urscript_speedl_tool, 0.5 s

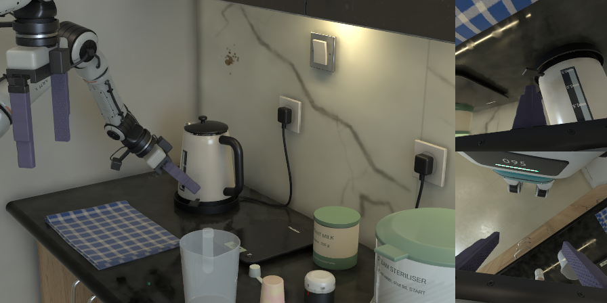R -292 368 1158, 0 100 0, 19 0 98, 128. L -86 693 1830, 68 71 20, -28 0 96, 0. Camera 778, 0 31 95, 100 0 0

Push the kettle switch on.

speedl(in_tool([0.000, 0.000, 0.000, 0.00, 0.00, 0.00]), a=5) # right
rq_move(0) # right
speedl(in_tool([0.044, 0.000, 0.044, 0.00, 0.00, 0.00]), a=5) # left
rq_move(255) # left
